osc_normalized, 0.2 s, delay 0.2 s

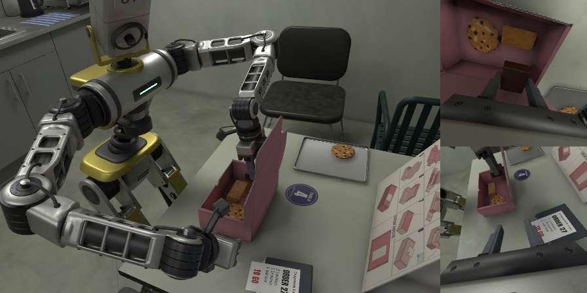R 497 -241 929, -7 74 -67, 100 10 0, 45. L 420 75 867, 17 2 -98, -11 99 1, 51. Base. Camera 762 -648 1521, -44 69 -58, 86 51 -6

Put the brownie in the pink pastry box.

[0.000, 0.000, 0.000, 0.000, 0.000, 0.000, 0.19, 0.000, -0.002, -0.114, 0.000, 0.000, 0.000, 0.11, 0.000, 0.000, 0.000]
